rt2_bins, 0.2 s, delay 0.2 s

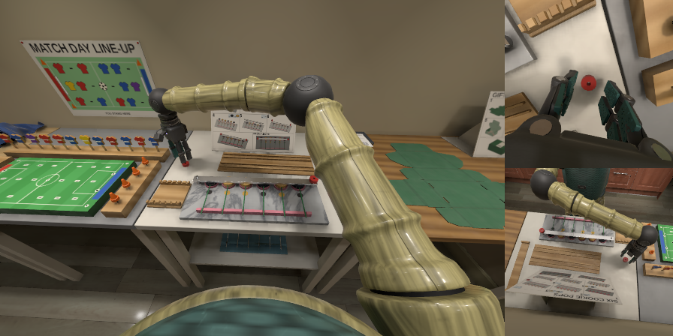R 714 336 64, 0 -1 -100, 63 78 -1, 48. Camera 135 4 503, 75 3 -66, 4 -100 0

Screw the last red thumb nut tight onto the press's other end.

0 128 128 125 129 128 128 146
